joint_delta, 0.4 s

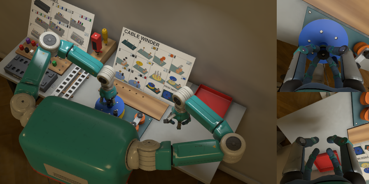R joints 59 84 -51 133 95 -90 46, 332 -320 185, 0 -1 -100, 95 30 -1, 30, tips 0 -22 123, 22 0 123, 0 22 123, -22 0 123. L joints 96 33 -92 110 -87 70 65, 358 49 116, -1 0 -100, 87 -49 -1, 25, tips 0 20 123, 19 0 122, 0 -18 122, -19 0 123. Torso joints 448. Base. Camera -544 -460 1675, 53 21 -82, 37 -93 1

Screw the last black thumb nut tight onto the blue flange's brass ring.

R501500500500500499501499i500500500m500500500r500500500 L498500504502495506060484t500492497i491500496m500509496r513500495 B500500500
